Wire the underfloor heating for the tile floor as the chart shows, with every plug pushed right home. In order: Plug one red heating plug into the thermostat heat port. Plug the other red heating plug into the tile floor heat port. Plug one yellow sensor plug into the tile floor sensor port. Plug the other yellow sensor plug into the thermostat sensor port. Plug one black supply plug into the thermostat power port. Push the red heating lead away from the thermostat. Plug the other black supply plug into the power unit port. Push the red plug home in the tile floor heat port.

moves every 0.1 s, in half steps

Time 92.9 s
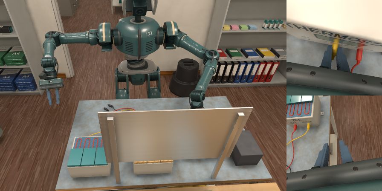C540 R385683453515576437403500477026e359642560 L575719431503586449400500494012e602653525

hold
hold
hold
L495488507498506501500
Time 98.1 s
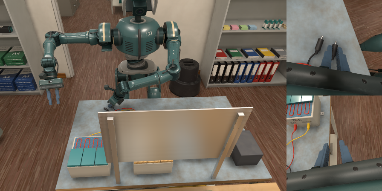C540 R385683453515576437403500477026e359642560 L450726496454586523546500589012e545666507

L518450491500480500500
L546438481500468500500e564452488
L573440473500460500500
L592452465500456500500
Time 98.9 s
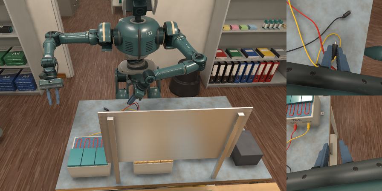C540 R385683453515576437403500477026e359642560 L484708483449586493488500599012e580652510

L611492460500456500500
L613494459500456500500
L612496457502456499500e571484548
L612498457502456499500e565488550
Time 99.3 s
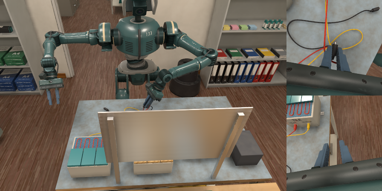C540 R385683453515576437403500477026e359642560 L506707475453586479459500591012e598649520

L611502460500456500500e559494552
L614504461500456500500e550494550
L616506459500456497500
L617510461500454497500
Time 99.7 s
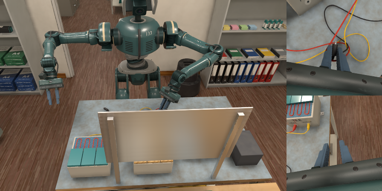C540 R385683453515576437403500477026e359642560 L533708465463585463429500571012e609648531

L620512461502454499500
L620512461502454499500
L621514460500454497500
L620516458500454497500e516496523
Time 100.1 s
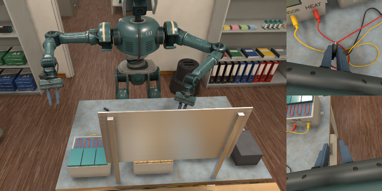C540 R385683453515576437403500477026e359642560 L558711457477586454410500544012e615649540

L617518458499454498500
L616518454499452498500
L608520450502454499500
L592522445502460499500
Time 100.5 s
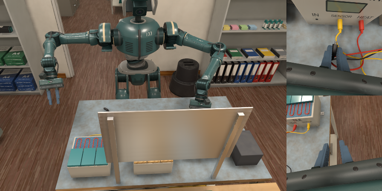C540 R385682453515576437403500477026e359643560 L581715447494586449401499511012e616649541

L575524446499464498500
L551520455499474498500
L527514463499484498500
L511508479499492498500
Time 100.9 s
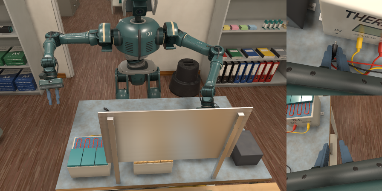C540 R385683453515576437403500477026e359643560 L591719439503586449400500494012e612652536

hold
L502500499
hold
hold
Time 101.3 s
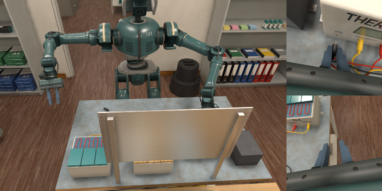C540 R385683453515576437403500477026e359643560 L591719438503586448400500494012e612652535

L500500497
L501500492
L501500489
L501500489502500499500
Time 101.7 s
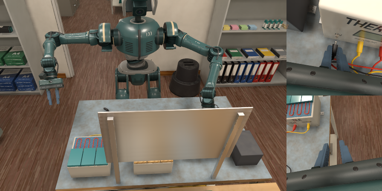C540 R385683453515576437403500477026e359643560 L591719437503586448400500494012e611652534

L503500490
L503498490
L501500492
L501500489
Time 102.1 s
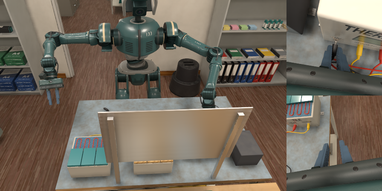C540 R385683453515576437403500477026e359643560 L591719435504586449400500494012e609653532

L501500489
L503500490
L501500489
L502500486
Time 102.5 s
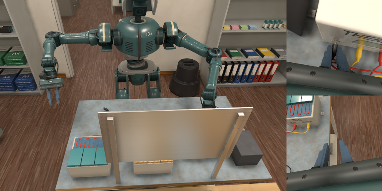C540 R385682453515576437403500477026e359643560 L591719433504586450400500494012e608653531

L502500483
L504500482
L502500480
L504500479e490496487
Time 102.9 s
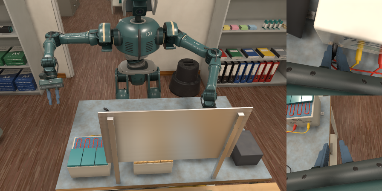C540 R385682453515576437403500477026e359643560 L591719432503587450400500494012e607653529

L501500489
L501500492
L502500493
hold
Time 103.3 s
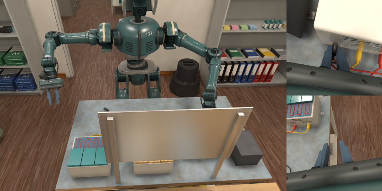C540 R385682453515576437403500477026e359642560 L591719432504586450400500493012e607652529

hold
L501500494498500501510
L500500497498500501507
hold
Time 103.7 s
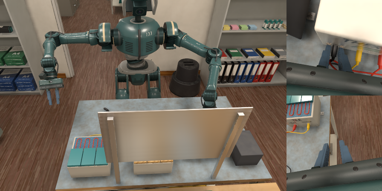C540 R385683453515576437403500477026e359642560 L591719431503586450400500493019e607652529

L500500503497500500500
hold
hold
hold
hold
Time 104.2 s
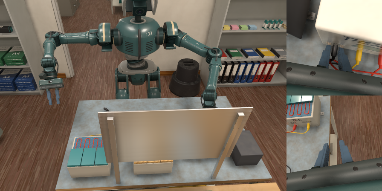C540 R385683453515576437403500477026e359642560 L591719432503586448400500493019e607652530

L500502503502500499500
L499506506503500500500
L498506507503500500500
L499508508
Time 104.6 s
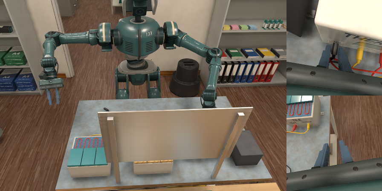C540 R385683453515576437403500477026e359642560 L591720433503586450400500493019e608652530

L497508510502500499500
L499508511
L500506510
L500504510
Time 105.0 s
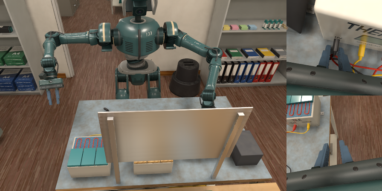C540 R385683453515576437403500477026e359642560 L591721435504587450400501493019e608653531

L499502511
L499500511
L499500511
L499500511
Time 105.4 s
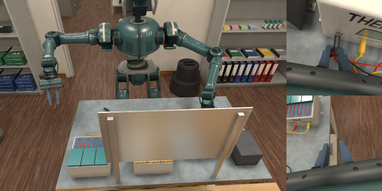C540 R385683453515576437403500477026e359642560 L591721437504587450400501493019e610653533

L499500511
L498500514
L498500514
L499500511
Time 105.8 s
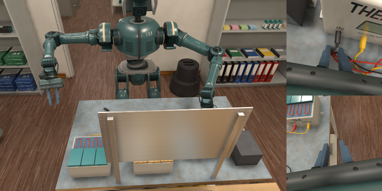C540 R385683453515576437403500477026e359642560 L591721440504587450400501493019e611652535

L500500510
L500500513
L500500513
L500500513
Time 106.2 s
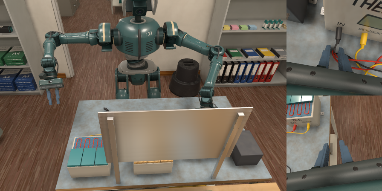C540 R385683453515576437403500477026e359642560 L591721442504587450400501493020e613652536

L499500511
L501500507
L501500504
hold
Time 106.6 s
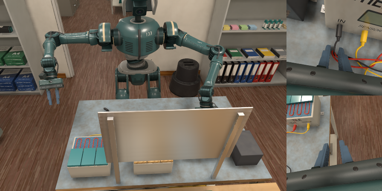C540 R385683453515576437403500477026e359642560 L590721443504587450400501493020e613652538

hold
L492480512500510500506
L477460526500522500500
L452448536498534501500
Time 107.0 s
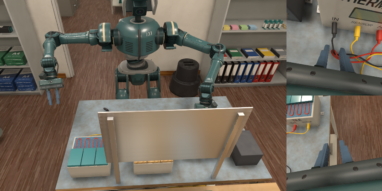C540 R385683453515576437403500477026e359642560 L587716447499587450400501504025e615650540

L424452540498542501500
L406460536498548501500e505482506
L397470531500550500500
L391478527500548500500
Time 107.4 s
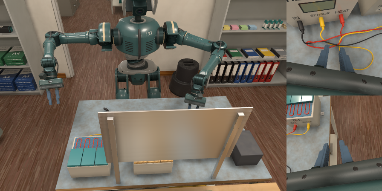C540 R385682453515576437403500477026e359642560 L567708454481586453408501538026e617647542

L389486527498548501500
L387488525498548501500
L387490525498548501500e475496461
L387494525500546503500
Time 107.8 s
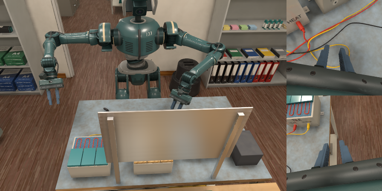C540 R385683453515576437403500477026e359642560 L542706459465585461427501568026e613647536

L389494524500546503500
L390494526500548500500
L390494526500548500500
L390496526500548503500
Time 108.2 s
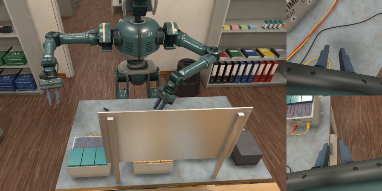C540 R385682453515576437403500477026e359643560 L521705464455585474451500587026e604648525

L390496526500548503500
L391498527498548501500
L393498526498546501500e426504452
L393498526500546503500
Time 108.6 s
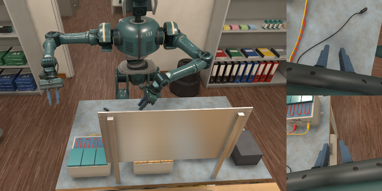C540 R385682453515576437403500477026e359643560 L498704470447584492485500599026e589650515

L396500526500548503500
L397504528501548502500
L397506528500548500500
L396512529498548501500
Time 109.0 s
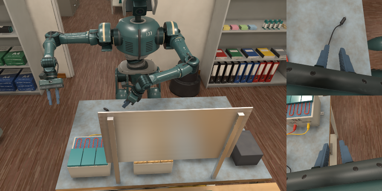C540 R385683453515576437403500477026e359642560 L472705476447584514525500597026e569654507

L400518531500546503500
L411524530501542502500
L426528526500534500500
L448530521498524501500
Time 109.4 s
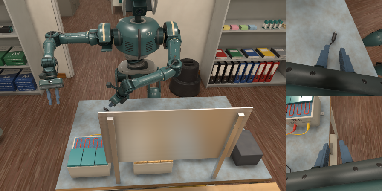C540 R385683453515576437403500477026e359642560 L454711482453583529552499586026e545658505

L468528515498516501500
L488518507
hold
L500500500
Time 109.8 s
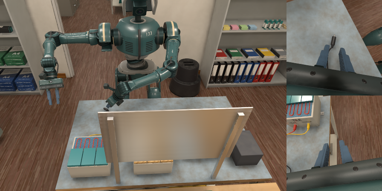C540 R385683453515576437403500477026e359642560 L452714484454583531556500583026e540660506

L500500500500500500500
hold
hold
L487518506
L472536512
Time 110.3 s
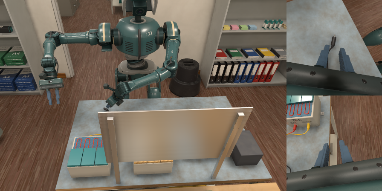C540 R385682453515576437403500477026e359642560 L451714484454583531556500583026e539661507

L465548517
L468546518
L480538513
L492526506498500501500
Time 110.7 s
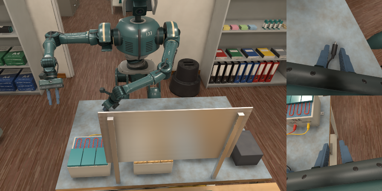C540 R385683453515576437403500477026e359642560 L444724488454583532556499583026e532666509

L498514501
hold
hold
L500500500500500500474
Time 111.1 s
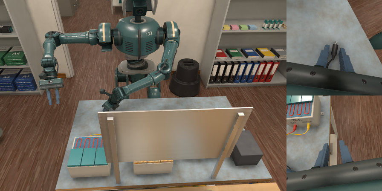C540 R385683453515576437403500477026e359642560 L444726488454583531556500583026e532667509

hold
hold
hold
hold
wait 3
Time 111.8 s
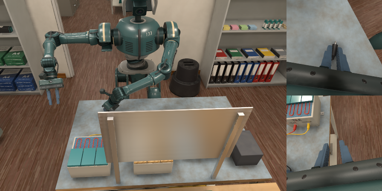C540 R385683453515576437403500477026e359642560 L444726488454583531556500583012e532667509

L509474498500490500500
L523450494500480500500
L556440487500468500500
L586444480503460500500
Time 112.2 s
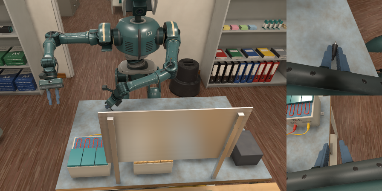C540 R385683453515576437403500477026e359642560 L450718486450583524544501590012e544662506

L607454477503458500500
L613466475501458502500
L618476475500460500500
L620482474502460499500e616470531
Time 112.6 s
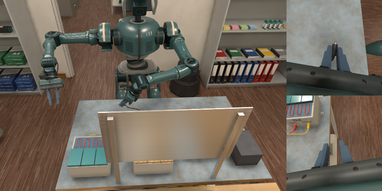C540 R385683453515576437403500477026e359642560 L474710481444583507514501599012e572656508

L621488473503460500500e608474540
L621492473503462500500
L623494474500462500500
L623494474500462500500
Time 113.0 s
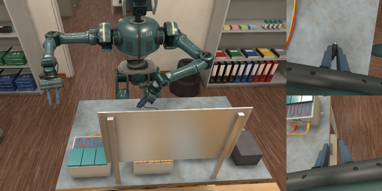C540 R385682453515576437403500477026e359642560 L500707475444583491484500599012e594651518

L624496473500462500500
L624498473502462499500
L624500473502460499500
L624502473500460500500e555486566
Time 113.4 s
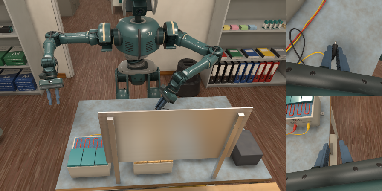C540 R385683453515576437403500477026e359642560 L527707470449583476457500590012e610650532

L624504473500462500500
L626504472500462500500
L626506472500460500500
L625508475500460500500
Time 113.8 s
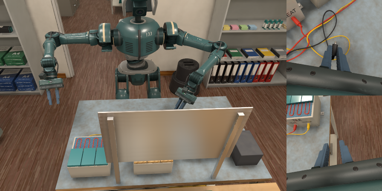C540 R385682453515576437403500477026e359643560 L554708464458583462432499574012e619648546

L625510475500460500500
L627512473500460497500e516492536
L627512473500460497500
L627512473500460500500
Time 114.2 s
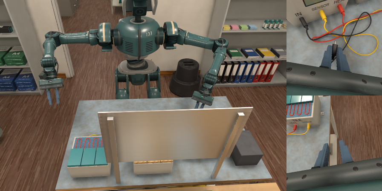C540 R385682453515576437403500477026e359642560 L582710459472583452414500551012e622648554

L627516473500460500500
L624516470500458500500
L624518466500458500500
L620520461499458498500
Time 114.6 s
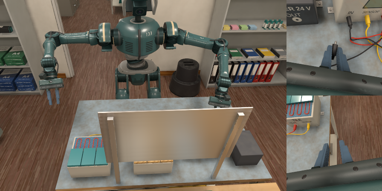C540 R385683453515576437403500477026e359642560 L609713453487583446403499522012e623649555

L606520457499460498500
L588520456499466498500e481506456
L556518458499474498500
L531512462499482498500
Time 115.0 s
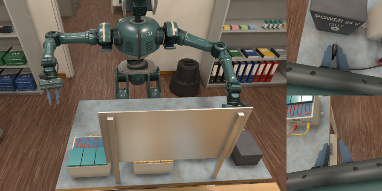C540 R385682453515576437403500477026e359642560 L628718444501583444400499497012e619651547

L511510479502490499500
hold
hold
L500498500
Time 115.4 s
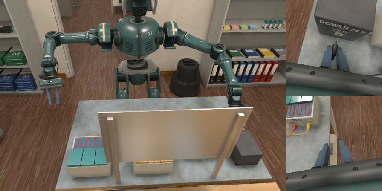C540 R385683453515576437403500477026e359642560 L629719442504583444400500493012e617652543

hold
L498500494
L497500490
L496500488
